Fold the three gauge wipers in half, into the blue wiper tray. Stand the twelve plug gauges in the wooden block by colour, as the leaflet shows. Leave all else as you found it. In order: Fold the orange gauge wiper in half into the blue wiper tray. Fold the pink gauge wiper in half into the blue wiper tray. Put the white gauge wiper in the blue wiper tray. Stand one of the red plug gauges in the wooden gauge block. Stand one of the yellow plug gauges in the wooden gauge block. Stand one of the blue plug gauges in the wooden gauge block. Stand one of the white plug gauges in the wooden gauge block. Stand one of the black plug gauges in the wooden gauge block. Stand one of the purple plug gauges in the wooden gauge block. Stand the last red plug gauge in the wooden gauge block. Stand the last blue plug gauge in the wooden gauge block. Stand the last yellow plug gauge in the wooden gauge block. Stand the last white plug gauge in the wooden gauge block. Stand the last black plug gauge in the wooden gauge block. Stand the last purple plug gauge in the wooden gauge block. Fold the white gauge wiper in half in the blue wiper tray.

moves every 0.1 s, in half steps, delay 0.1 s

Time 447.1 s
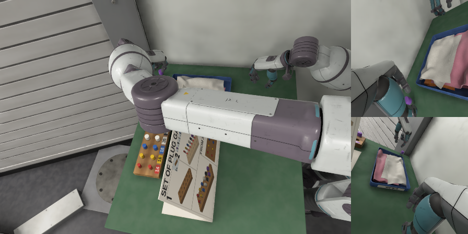C557 R569714424501600500426500567036t521529654i530586654m506586654e690712396 L451712457490599514421501439019t521470653i523414655m509446593e478621345

L499530556
L498530534
L498528519
L496516505
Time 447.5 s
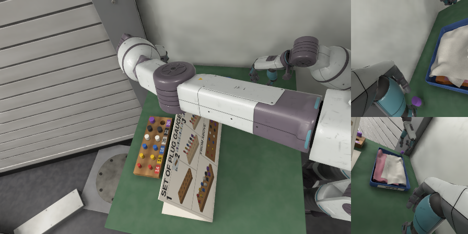C557 R569714424501600500426500567036t521529654i530586654m506586654e690712396 L451717467490599513421501439019t521470653i523414655m509446593e486627356

hold
L498502499
hold
hold
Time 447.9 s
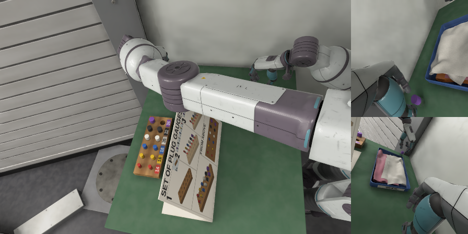C557 R568714424500600500426500567036t521529654i530586654m506586654e690712396 L450719467489598514421500438019t521470653i523414655m509446593e487628358

hold
L503502500
L504508498
L503512500
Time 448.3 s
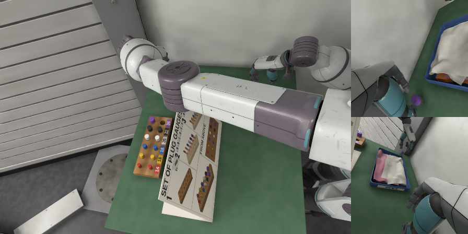C557 R569714424500600500426500567036t521529654i530586654m506586654e690712396 L451719467489598514421500438019t521470653i523414655m509446593e487628358

L500512500
L502512501
L502512501
L500512500
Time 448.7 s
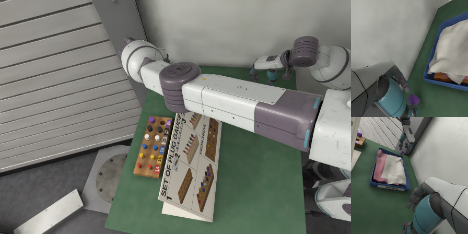C557 R569714424500600500426500567036t521529654i530586654m506586654e690712396 L451722467489598514421500438019t521470653i523414655m509446593e488630358

L500510500
L500512500502500501500
L500512500
hold
